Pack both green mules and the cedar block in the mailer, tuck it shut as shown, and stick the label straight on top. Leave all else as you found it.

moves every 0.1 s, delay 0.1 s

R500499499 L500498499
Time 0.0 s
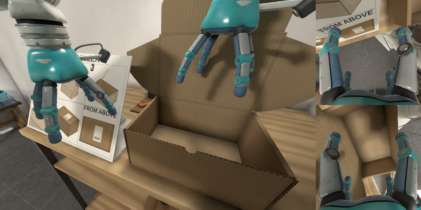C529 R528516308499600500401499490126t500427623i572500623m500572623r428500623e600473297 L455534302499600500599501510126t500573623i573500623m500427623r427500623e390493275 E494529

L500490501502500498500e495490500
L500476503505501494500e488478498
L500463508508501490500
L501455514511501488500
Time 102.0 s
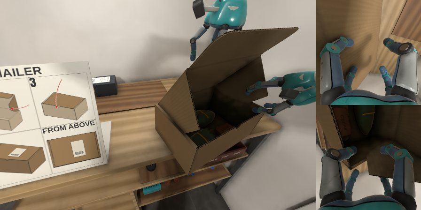C536 R579549324472572564543450575066t500460623i539500623m500539623r460500623e623500225 L536521334495599508404492527081t500547624i547500623m500453624r453500623e467467317 E524536

R506497469506498504500
R493500465509497505500
R480504462512496506500
R471510461512496506500
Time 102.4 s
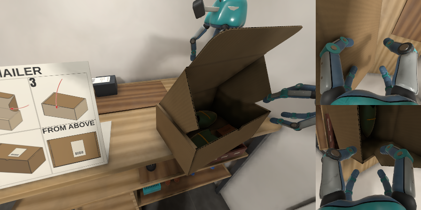C536 R581548311466563569544445571065t500461623i539500623m500539623r460500623e629501209 L536521334495599508404492527081t500547624i547500623m500453624r453500623e467467317 E524536

R467515463510497505500 Li502500500
R464523470506498503500
R463529477
R463532480
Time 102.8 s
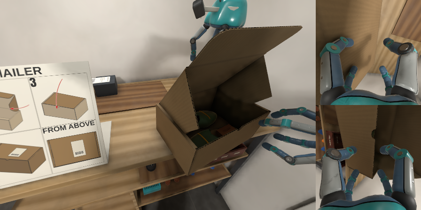C536 R567555296459550576545439565065t500461623i539500623m500539623r460500623e624515193 L536521334495599509404492527081t500547624i547500623m500453624r453500623e467467317 E524536

R464531482
R470526487
R476518495
R483510504
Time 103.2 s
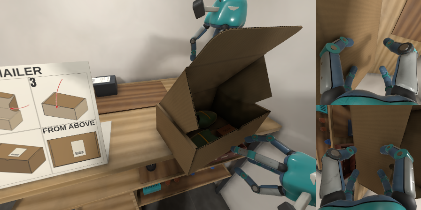C536 R552568289459550576545439565065t500461623i539500623m500539623r460500623e611531186 L536521334495599509404492527081t500547624i547500623m500453624r453500623e468467317 E524536

R488503509
R494499507
hold
hold
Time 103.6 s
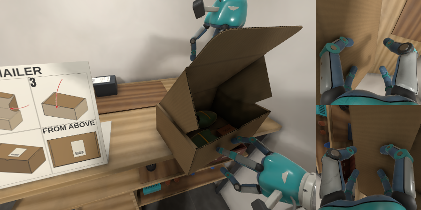C536 R547571291459550576545439565065t500461623i539500623m500539623r460500623e606535189 L536521334495599508404492527081t500547624i547500623m500453624r453500623e468467317 E524536

R494499502500502500500 L497499502500503500500
R488499505500504500500 L495499505500505500500
R484499506500505500500m500501501 L494499506500505500500
R484498506500506500500 L494498506500505500500i501500500
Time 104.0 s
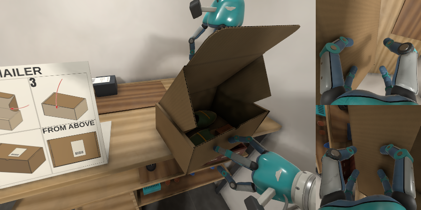C536 R545571292460550577546439564065t500461623i539500623m500539622r460500623e601538189 L535522335495599509405492530081t500547624i547500623m500453624r453500623e466467318 E524536

R484499506500506500500m500502501e475514501 L494499506500505500500
R484498506500505500500m500502501e475512502 L494499506501506500500i502500500
R484498506500505500500e473512501 L494499506501506500500i502500500
R484498506500506500500m500503501e472511501 L494499506500505500500
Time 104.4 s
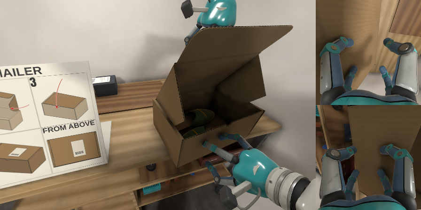C536 R538571295468550580552439559065t500461623i539500623m500539623r460500623e590544189 L532521338495599509408492539081t500547624i547500623m500454624r453500623e464467319 E524536

R484499506500506500500 L494499506500505500500i502500499
R484499506500505500500m500503500 L494499506500506499500m500499499
R484499506500505500500 L494499505500506500500
R484498507500506500500 L494499505500506500500
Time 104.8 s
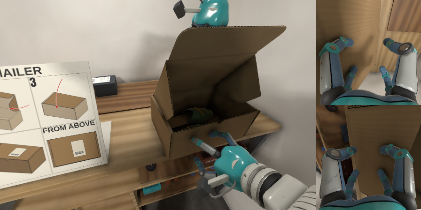C536 R532571298475550583558439555066t500461623i539500623m500539624r460500623e578548189 L530521341497599510412492546080t500547624i547500623m500454623r453500623e461467320 E524536

R485498507500506500500 L494499506500506500500m500498500
R485499506500505500500 L494499506500505500500
R485499506500505499500 L494499505500505500500i501500501
R486499506500505499500 L495499505501505500500i500500501
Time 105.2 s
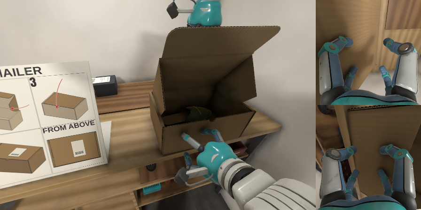C536 R526571301482550585562439549066t500461623i539500623m500540623r460500623e565551190 L528521344497600509416493554080t500547624i548500622m500454623r453500623e459467321 E524536

R487498506500505500500 L495499504501505500500i499500501
R488498505500504500500 L496499504500505500500
R489498505500503500500i502500500m500500501 L496499504500504500500
R490499505500503500500m500500501 L496499503500503500500
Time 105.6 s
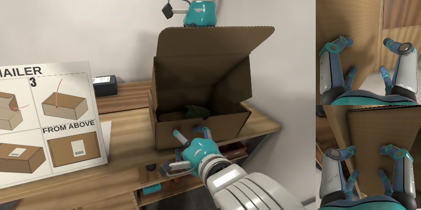C536 R521571303488550586565439545067t500461623i539500623m500541623r460500623e554551191 L526521346498599510420492560081t500547624i547500623m500453623r453500623e457467322 E524536

R494499503i501500500m500499500 L497499501500502500500m500498501
R497499501500501500500
hold
hold
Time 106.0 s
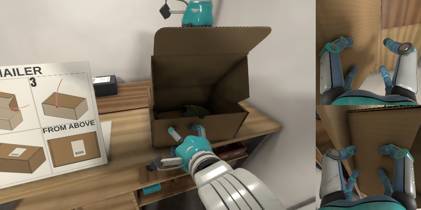C536 R518571305491550586567439543067t500461623i540500623m500540624r460500623e549550191 L525521347498599510422493562081t500547624i547500623m500453623r453500623e456467322 E524536

R506495492t500504500i496500500m500496500r504500500 L500498501m500498500
R513491486t500512500i488500500m500488500r512500500 L500497502
R518488486t500512500m500488500r512500500 L500496501
R523485490t500511500i489500500m500488500r512500500e524501492 L500496501
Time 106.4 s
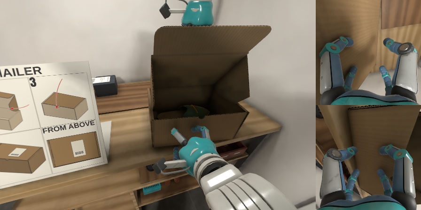C536 R521569302491550586567439542059t500464623i536500623m500537623r463500623e551551189 L525521348498600510422493562081t500547624i547500623m500453624r453500623e456467322 E524536

R532480497501499500500t500506498i491500497m500491497r509500497 L499497503
R540475503t500503500i498500500m500497500r503500500 L499497502
R543473506t500505498i493500498m500492497r508500497 L500498501
R543472507500499499500t500511496i485500494m500484494r516500494 Lm500500499
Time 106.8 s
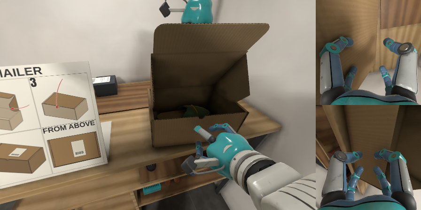C536 R534561300490550586567439543036t500475622i524500622m500525622r475500622e564551188 L524520349498600510422493562082t500547624i547500623m500452624r453500623e456467322 E524536

R544472507501498499500t500501500i498500500m500497500r503500500
R544473508t500496502i505500502m500505502r495500502 Lm500501500
R539474509i509500504r490500504
R533477511501499500500m500506502e532487513
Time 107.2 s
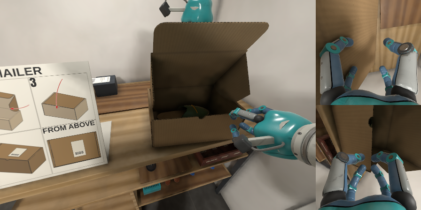C536 R553550303489549587565438543026t500479622i519500621m500519621r482500621e582547192 L525520349498599510422492562081t500547624i547500623m500453623r453500623e456467322 E524536

R523484514e524489515
R513490517500500500500e512492518
R506493519
R503494520
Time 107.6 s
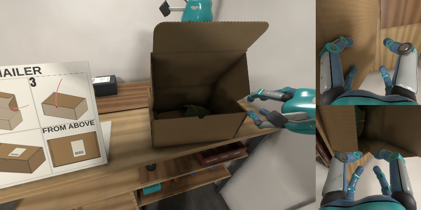C536 R564543310488548587565438544036t500475623i524500623m500524623r475500623e592542199 L525520349498599510422492562080t500547624i547500623m500454623r453500623e456467322 E524536

R502496519
R502496517
R501497510
hold
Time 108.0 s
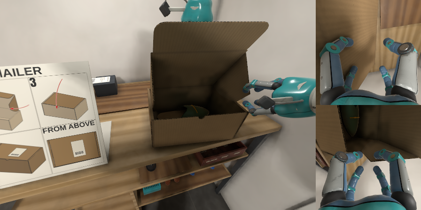C536 R565541318488549587565438544036t500475623i524500623m500524623r475500623e592540207 L525520349498599510422492562080t500547624i547500623m500454623r453500623e457467322 E524536

hold
hold
R500501504
R501504509 Lm500499500
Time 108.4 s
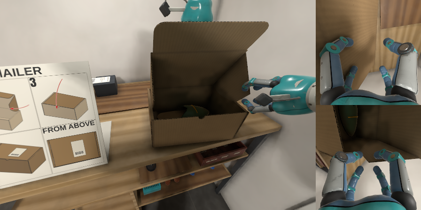C536 R565541319488548587565438544036t500475623i524500623m500524623r475500623e592540208 L525520349498599510422492562080t500547624i547500623m500454623r453500623e457467322 E524536

R501505512
R499505513
R498505513
R498506513 Lm500498500
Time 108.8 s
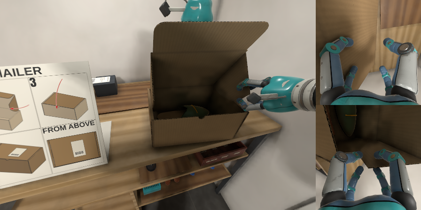C536 R565544325488549587565438544036t500475623i524500623m500524623r475500623e591539211 L525520349498599510422492562080t500547624i547500623m500454623r453500623e457467322 E524536

R497505512
R497504510 Lm500498500
R498502505 Lm500498499
hold
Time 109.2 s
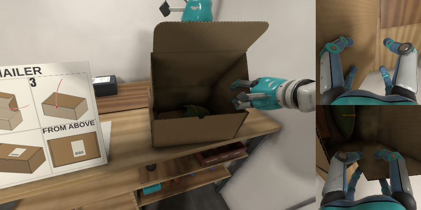C536 R564547330488549587565438544036t500475623i524500623m500524623r475500623e589539216 L525520349498599510422493562080t500547624i547500623m500454623r453500623e457467322 E524536

hold
R500498499 Lm500498500
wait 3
R501498499
hold
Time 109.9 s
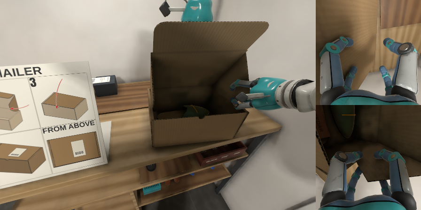C536 R565547330488549587565438544036t500475623i524500623m500524623r475500623e589539216 L525520349498599510422492562081t500547624i547500623m500453623r453500623e457467322 E524536

hold
hold
R499499500t500505500i496500500m500496500r505500500 Lm500498501
hold
Rt500505500i496500500m500495500
